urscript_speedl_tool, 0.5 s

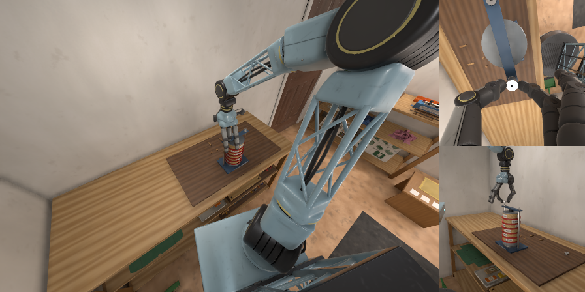R 34 573 591, 0 100 -1, 32 -1 -95, 22, tips 0 -23 175, 30 94 176, 0 22 177, -30 94 176. Head -17 48. Camera 885, 0 74 67, 100 0 0

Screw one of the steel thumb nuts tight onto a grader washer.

speedl(in_tool([0.001, 0.000, 0.003, 0.00, 0.00, 0.00]), a=5)
rq_move(245)
set_thumb([0.000, 0.000, 0.000])
set_index([0.000, 0.000, 0.000])
set_middle([0.000, 0.000, 0.000])
set_ring([0.000, 0.000, 0.000])
set_head([0.00, 0.00])
